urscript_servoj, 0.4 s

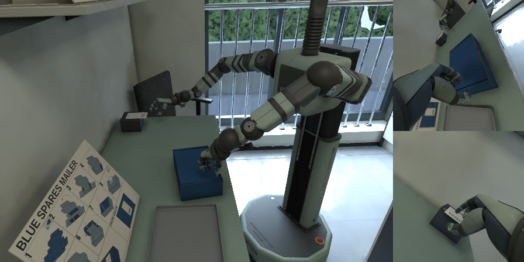R joints 35 78 105 73 -30 1 -75, 555 -558 95, 69 6 -72, 71 -28 65, 18, tips 13 18 104, 13 61 105, 5 36 63, -8 34 56. L joints 115 18 24 77 -10 -39 -81, 565 104 134, 0 0 -100, -14 99 0, 30, tips 12 -18 105, 17 -60 105, 3 -61 106, -10 -61 102. Torso joints 732. Base. Camera 937 728 693, -39 -78 -48, -89 46 -2
servoj([0.6128, 1.3596, 1.8243, 1.2781, -0.5252, 0.0216, -1.3065]) # right
rq_move(199) # right
set_thumb([0.013, 0.018, 0.104]) # right
set_index([0.013, 0.061, 0.105]) # right
set_middle([0.005, 0.036, 0.063]) # right
set_ring([-0.008, 0.034, 0.056]) # right
servoj([2.0094, 0.3117, 0.4170, 1.3362, -0.1823, -0.6792, -1.4177]) # left
rq_move(161) # left
set_thumb([0.012, -0.018, 0.105]) # left
set_index([0.017, -0.060, 0.105]) # left
set_middle([0.003, -0.061, 0.106]) # left
set_ring([-0.010, -0.061, 0.102]) # left
set_torso([0.732])
set_base([0.000, 0.000, 0.0000])

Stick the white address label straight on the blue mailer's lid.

servoj([0.6646, 1.2408, 1.8287, 1.0586, -0.4832, -0.0487, -1.2581]) # right
rq_move(198) # right
set_thumb([0.012, 0.018, 0.104]) # right
set_index([0.012, 0.061, 0.105]) # right
servoj([2.0116, 0.3127, 0.4161, 1.3403, -0.1822, -0.6771, -1.4184]) # left
rq_move(160) # left
set_index([0.017, -0.061, 0.105]) # left
set_base([0.000, 0.000, -0.0002])
